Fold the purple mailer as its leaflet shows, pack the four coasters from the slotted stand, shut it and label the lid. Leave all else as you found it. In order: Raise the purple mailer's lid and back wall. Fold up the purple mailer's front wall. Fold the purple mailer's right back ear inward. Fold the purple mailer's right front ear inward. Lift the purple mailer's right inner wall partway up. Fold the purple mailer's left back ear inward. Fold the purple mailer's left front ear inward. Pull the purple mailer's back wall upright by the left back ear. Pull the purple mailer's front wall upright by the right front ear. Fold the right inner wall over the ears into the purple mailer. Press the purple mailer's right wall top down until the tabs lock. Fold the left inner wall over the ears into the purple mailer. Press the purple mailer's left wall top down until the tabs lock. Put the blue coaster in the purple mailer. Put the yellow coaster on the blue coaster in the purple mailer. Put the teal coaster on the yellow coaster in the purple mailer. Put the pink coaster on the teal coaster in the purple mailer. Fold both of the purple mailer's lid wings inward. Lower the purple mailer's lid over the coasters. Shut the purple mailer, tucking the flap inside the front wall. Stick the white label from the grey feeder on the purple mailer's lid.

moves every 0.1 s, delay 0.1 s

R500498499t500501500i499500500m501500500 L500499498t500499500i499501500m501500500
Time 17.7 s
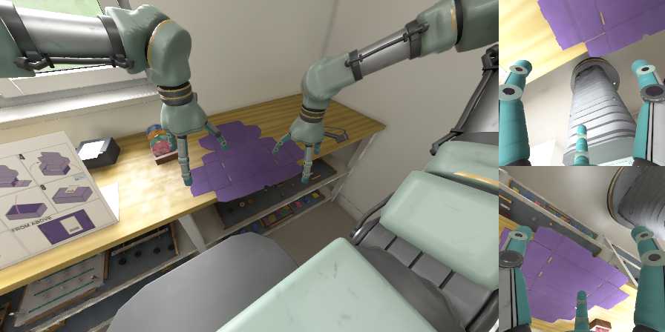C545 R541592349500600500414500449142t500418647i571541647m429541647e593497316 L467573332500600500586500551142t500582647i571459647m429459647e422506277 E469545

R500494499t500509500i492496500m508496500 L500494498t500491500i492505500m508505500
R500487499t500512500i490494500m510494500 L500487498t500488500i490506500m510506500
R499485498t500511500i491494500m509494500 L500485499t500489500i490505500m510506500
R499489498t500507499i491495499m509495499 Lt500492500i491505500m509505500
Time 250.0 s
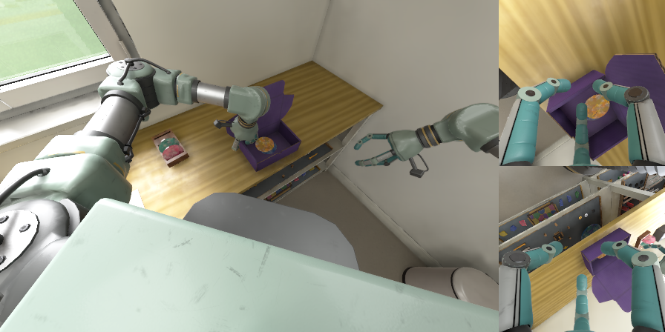C559 R600622331444582513422442525062t500461647i534520646m466519646e640563254 L487629354481596520448473581036t500526646i523487646m477487646e429559340 E515559

L431488493490497498500
L430492505490497498500
L431495513491497499500
L432497518491497499500
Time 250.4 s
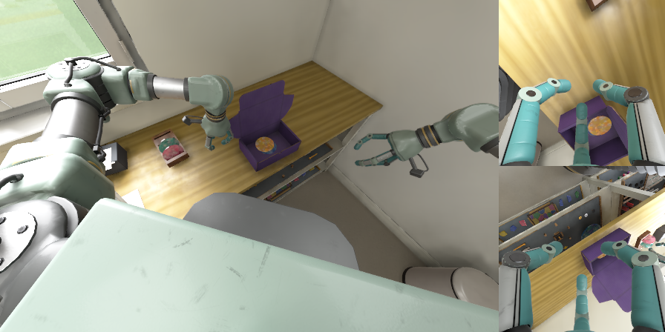C559 R600622331444582513422442525062t500461647i534520646m466519646e640564254 L464626354483598508445484582037t500527647i523487647m477486647e406557331 E515559

L433498520492497499500
L433498520492497499500
L432499519492497498500
L432499519492497498500
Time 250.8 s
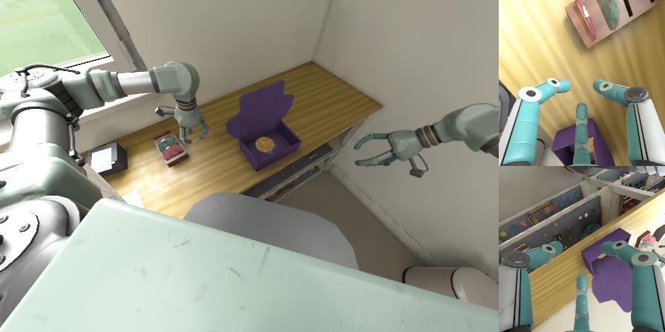C559 R600622331444582513422442525062t500461647i534520646m466519646e640564254 L440626361485599498441493581037t500527647i523487647m477486647e392557322 E515559

L432499520493497498500
L433498520495498499500
L436498518497499500500
L455498512
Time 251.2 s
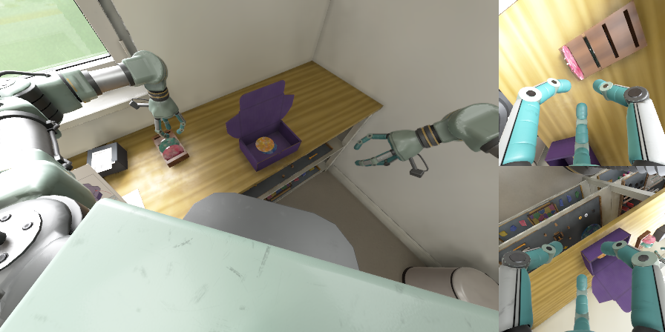C559 R600622331444582513422442525062t500461647i534520646m466519646e641564254 L417626368487599490439500579037t500527647i523487647m477486647e386557316 E515559

hold
hold
hold
hold
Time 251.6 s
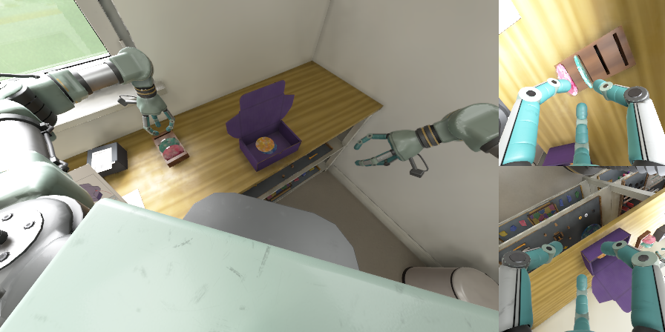C559 R600622331444582513422443525062t500461647i534520646m466519646e641564254 L412626369487599490439500579037t500527647i523487647m477486647e385557315 E515559

hold
hold
L501499499
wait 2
L500515498
L498530497
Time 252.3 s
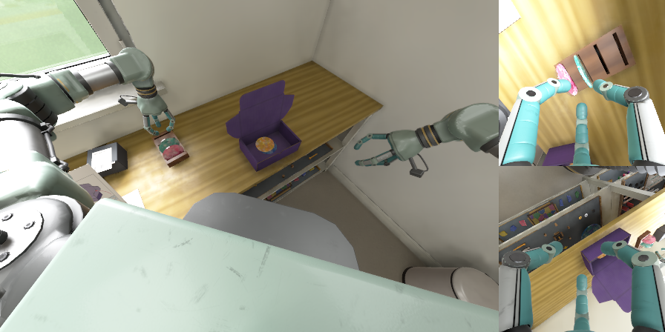C559 R600622331444582513422442525062t500461647i534520646m466519646e640564254 L412626370486599490439500579037t500527647i523487647m477486647e385557315 E515559

L497539497
L497537497
L497533497
L497530497
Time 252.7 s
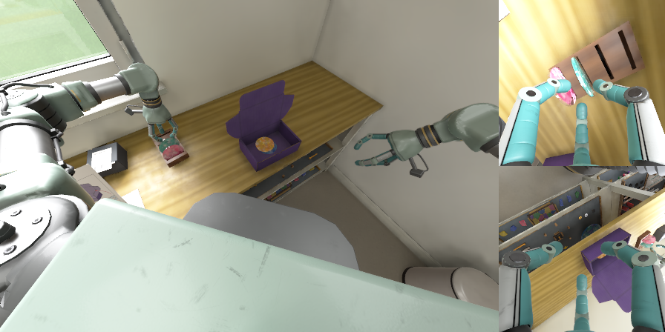C559 R600622331444582513422443525062t500461647i534520646m466519646e641564254 L411639369486599489439500579037t500527647i523487647m477486647e386564315 E515559

L498520498
hold
hold
hold
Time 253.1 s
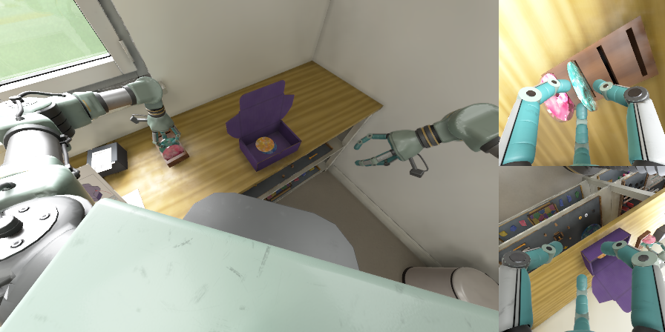C559 R600622331444582513422443525062t500461647i534520646m466519646e640564254 L410646369486599490439500579037t500527647i523487647m477486647e387566315 E515559

Lt500495500i496502500m504502500
Lt500494500i496503500m505503500
Lt500494500i495503500
Lt500494500i495503500m505503500
Lt500494500i495503500m505503500
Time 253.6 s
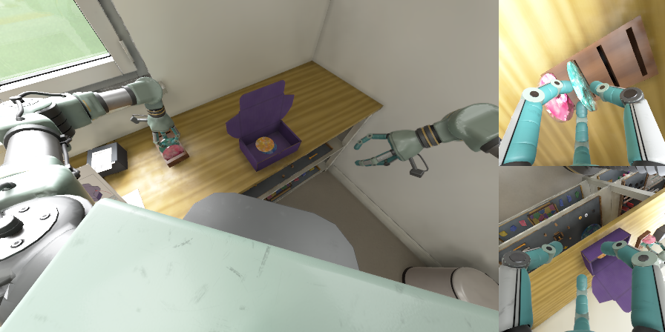C559 R600622331444582513422443525062t500461647i534520646m466519646e640564254 L410646369486599490439500579026t500520647i518489647m481489647e387566315 E515559

Lt500494500i495503500m505503500
Lt500494500i495503500m505503500
Lt500494500i495503500m505503500
Lt500499499i499501499m505503499
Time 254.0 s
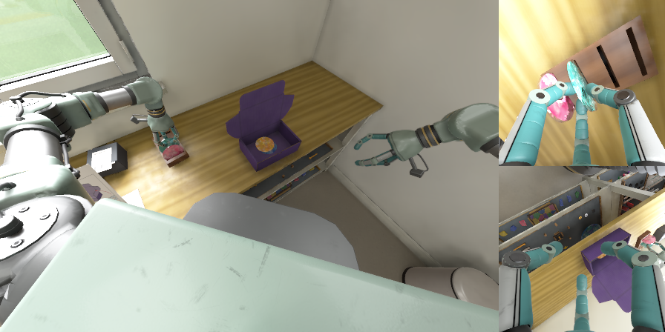C559 R600622331444582513422443525062t500461647i534520646m466519646e640564254 L410646369486599490439500579013t500513647i513492647m487492647e387566315 E515559

Lt500500499m506504499
Lm506504499
Lt500495498i496502498m503502498
Lt500491496i491505496m507505495
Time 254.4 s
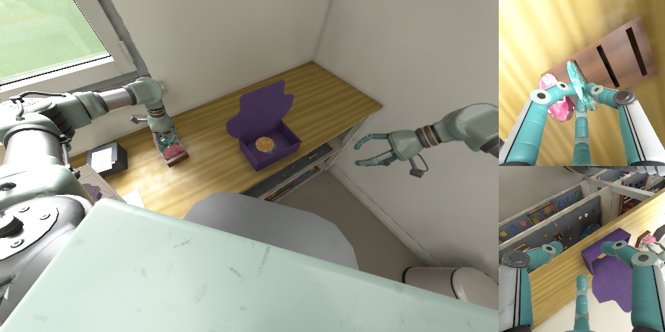C559 R600622331444582513422443525062t500461647i534520646m466519646e640564254 L410646369486599490439500579011t500515647i513493646m491494648e387566315 E515559

Lt500487494i487508493m512508491
Lt500487494i488508493m513509491
Li491508494m510509493
hold
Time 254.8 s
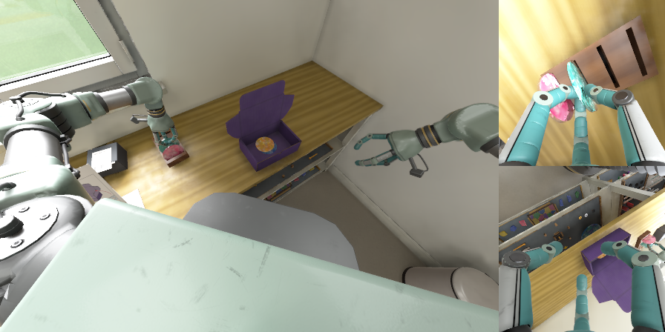C559 R600622331444582513422443525062t500461647i534520646m466519646e641564254 L410646369486599490439500579004t500512647i507494645m494494645e387566315 E515559

hold
hold
hold
Li492509495m508510494
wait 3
L501497499
L501490499
L501481499t500487493i493509494m507510494
L500474499
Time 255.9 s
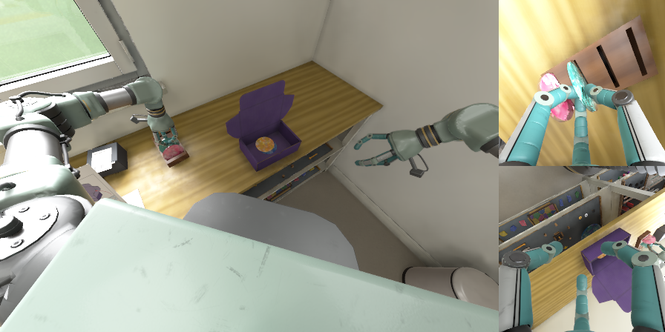C559 R600622331444582513422443525062t500461647i534520646m466519646e641563254 L411645369486599490439500579004t500512647i507494645m493494645e387565315 E515559

L500471498
L500462498
L499453499
L500446499
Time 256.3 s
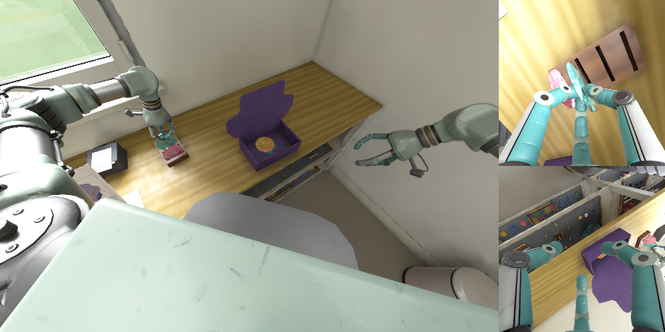C559 R600622331444582513422443525062t500461647i534520646m466519646e641564254 L411634368486599490439500579004t500513647i507494645m493494645e384560314 E515559

L500447499
L500463498i494509495m506510495
L500480499
hold
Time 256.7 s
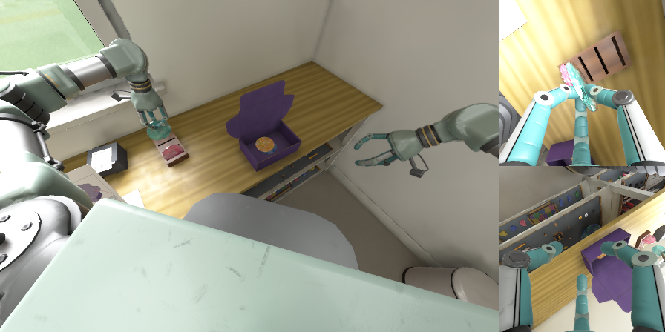C559 R600622331444582513422442525062t500461647i534520646m466519646e640564254 L411618369487599490439500579004t500513647i507494645m493495645e383554313 E515559

hold
hold
L519493489501501501500t499486493i495509495
L538487479503501501500
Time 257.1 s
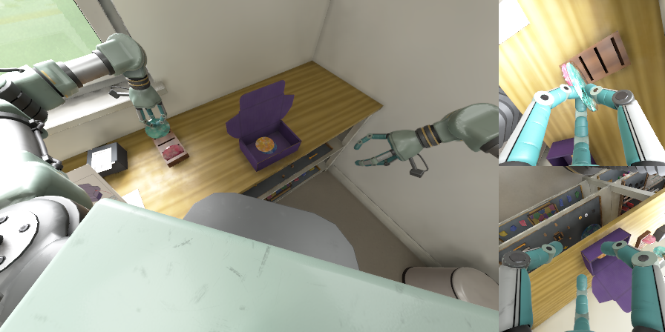C559 R600622331444582513422443525062t500461647i534520646m466519646e641564254 L411618368486599490439500579004t500513647i507495645m493495646e383554313 E515559

L554483471506502502500
L558484470508502502500
L561490472509503503500
L562494476509503503500
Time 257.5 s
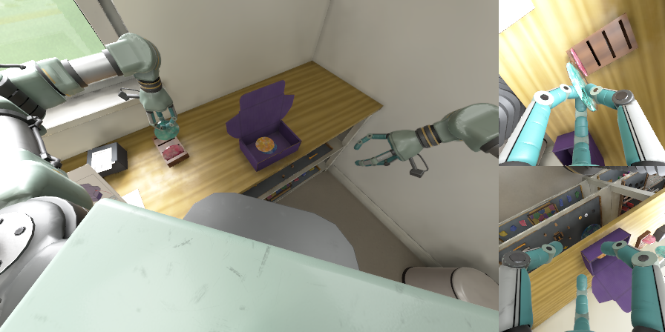C559 R600622331444582513422442525062t500461647i534520646m466519646e640564254 L428613360484599498441492580004t500513647i507495645m493495646e385551316 E515559

L563500479509503503500t499486492i496509495m505510495
L563504482509502502500
L563507483509502502500
L563507483510503502500
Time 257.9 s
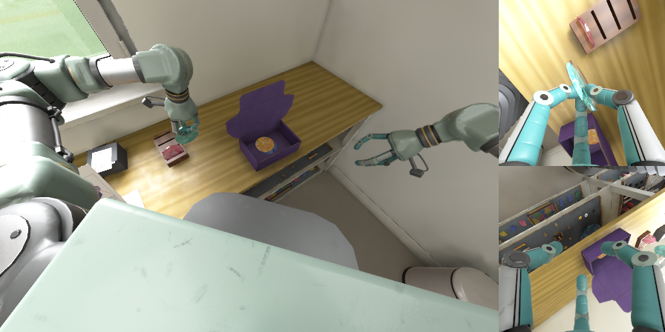C559 R600622331444582513422442525062t500461647i534520646m466519646e640564254 L450614354480598509444481581004t500513647i508495645m493495645e398551326 E515559

L563508486510503503500
L563508489510503503500t499486492i496510496
L563509497510503503500
L563510504510503502500t500488494i490506494m510507493
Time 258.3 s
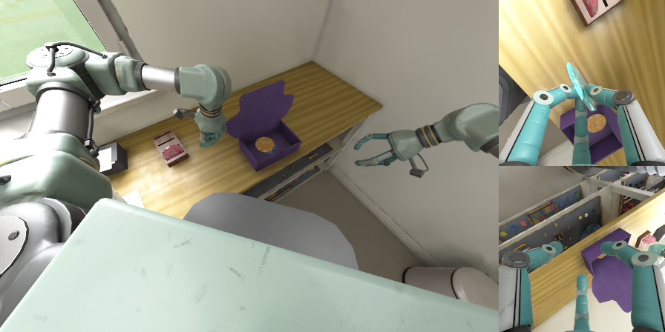C559 R600622331444582513422442525062t500461647i534520646m466519646e640564254 L469616350477595520448471580004t500513647i508495645m493495645e413550335 E515559

L561511514510503502500
L559511519510503502500
L557511524510503502500
L557511525510503502500
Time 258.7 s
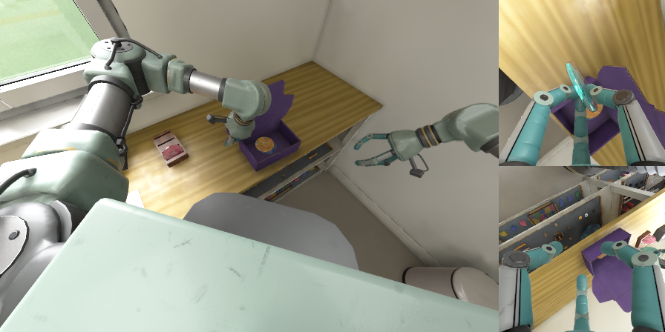C559 R600622331444582513422442525062t500461647i534520646m466519646e640563254 L493621355475591533452458577004t500513646i507494644m494494645e442553342 E515559

L556512526509503502500
L556512526509502502500
L556511527507502502500
L553512526
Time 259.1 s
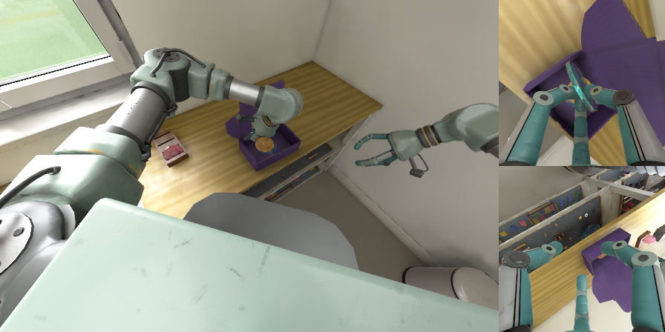C559 R600622331444582513422442525062t500461647i534520646m466519646e640563254 L513625365473586543456449574004t500513646i507494644m494494645e463558341 E515559

L534519522
L512528518e515533491
L495535515
L490536513
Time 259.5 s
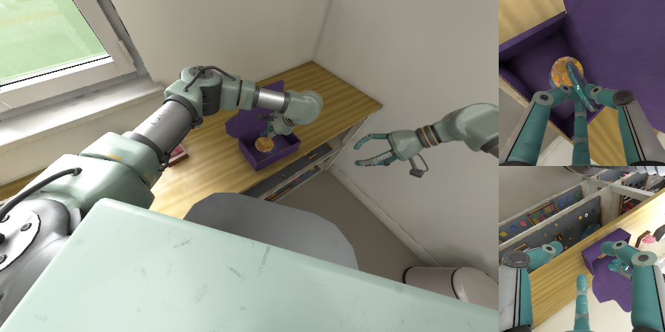C559 R600622331444582513422442525062t500461647i534520646m466519646e639563254 L524633373472585545457447573004t500513646i507494644m494494645e471568338 E515559

L491528509
L494519505
L496511503
L497509503
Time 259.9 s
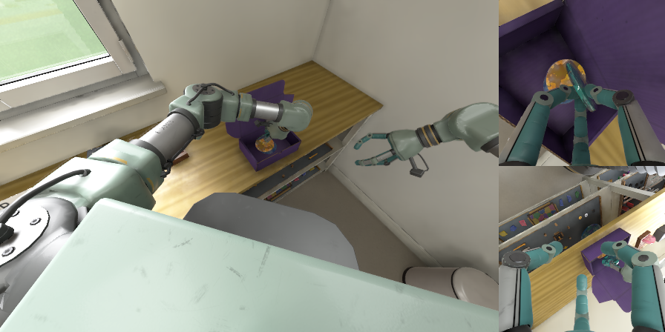C559 R600622331444582513422442525062t500461647i534520646m466519646e640563253 L522643376473585545457447573004t500513646i507494644m494494645e471574337 E515559

L497505502
hold
L498499499
hold
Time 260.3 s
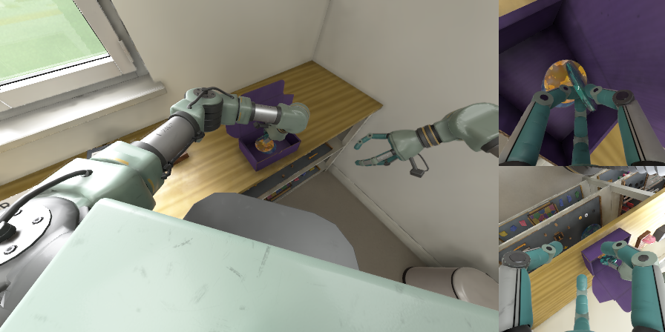C559 R600622331444582513422442525062t500461647i534520646m466519646e640563254 L521645377473585545457447573004t500513646i507494644m494494645e471575336 E515559

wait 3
L498498499
L497498499
hold
hold
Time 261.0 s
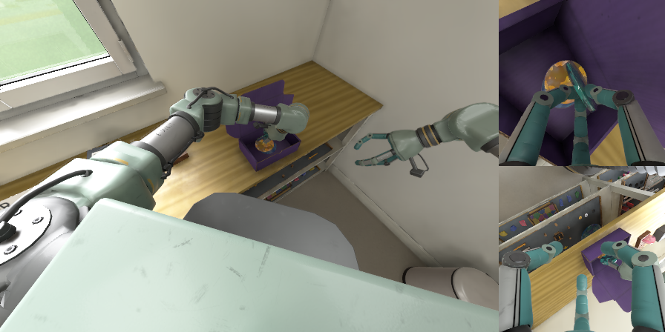C559 R600622331444582513422442525062t500461647i534520646m466519646e640563254 L521645377473585545457447573004t500513646i507494644m494494645e470575337 E515559

hold
L499498498
Lt500499498i501501499m499502498
L500499497500500499500t500518501i519491503m480491502
L501500496499500499500t500529501i530485503m468484502
L502504493498500498500i530484502m470484502
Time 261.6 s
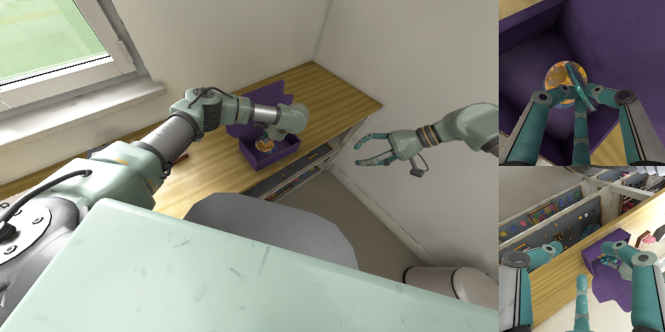C559 R600622331444582513422442525062t500461647i534520646m466519646e640563254 L521645377473585545457447573024t500523647i516490646m484490646e470575337 E515559

L503507492496500498500t500518499
L503511491496500497500
L503512491495500497500
L503514492495500497500
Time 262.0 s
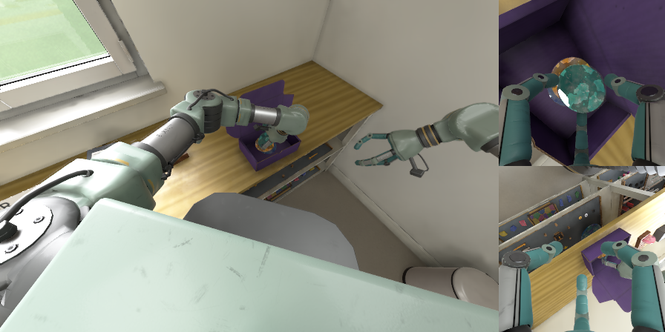C559 R600622331444582513422442525062t500461647i534520646m466519646e640563254 L523648374475587542455451575076t500546647i540477647m460477647e471578336 E515559

L502514493495500497500
L502515495496500497500
L500513496496500497500
L499509498
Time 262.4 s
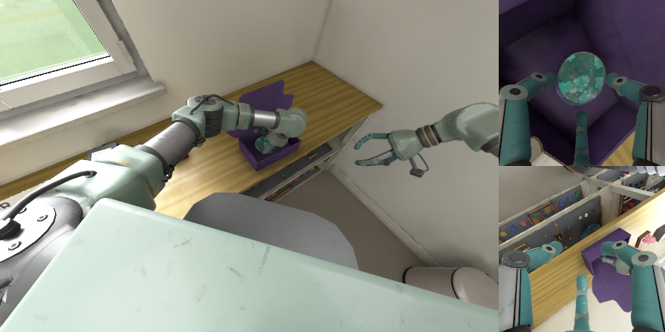C559 R600622331444582513422442525062t500461647i534520646m466519646e640563254 L524654372478590537454457578077t500547647i540476647m460477647e471581335 E515559

L499505499
L498501500
L498499500
L498498501
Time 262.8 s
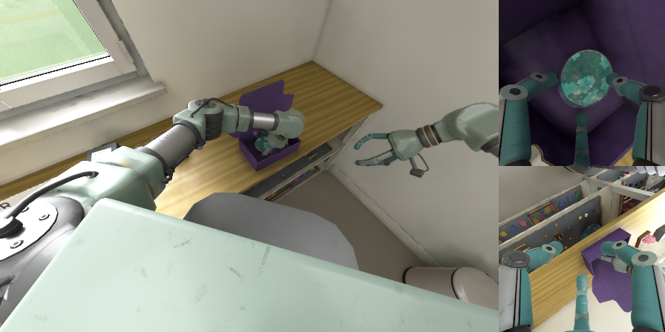C559 R600622331444582513422442525062t500461647i534520646m466519646e640563254 L524656372479591535453459579077t500547647i540476647m460477647e471582334 E515559

L498497501
L498497501
L498497500
L497498500
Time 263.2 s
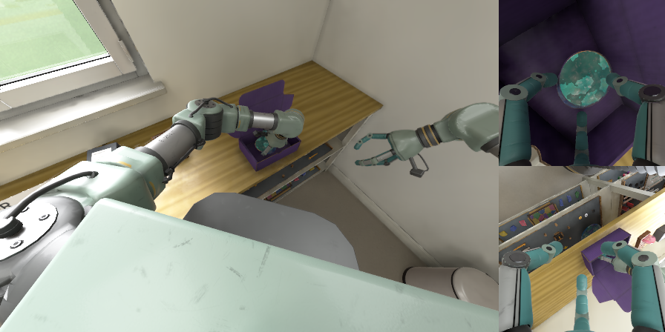C559 R600622331444582513422442525062t500461647i534520646m466519646e640563254 L524656373479591535453459578077t500547647i540476647m460477647e470582334 E515559

L497498501
hold
L498495501
L499485499
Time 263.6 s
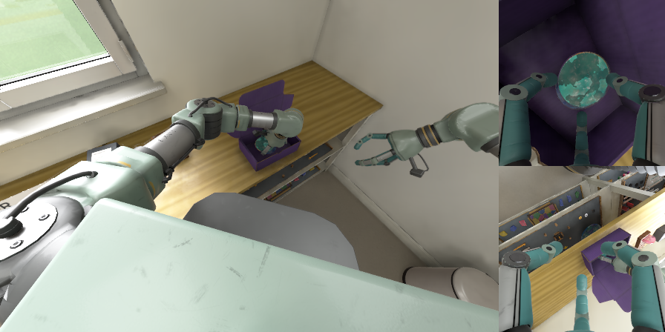C559 R600622331444582513422442525062t500461647i534520646m466519646e640563254 L523656373479591535453459578077t500547647i540476647m460477647e470581335 E515559

L500474497
L500465496
L500463495
L500462496
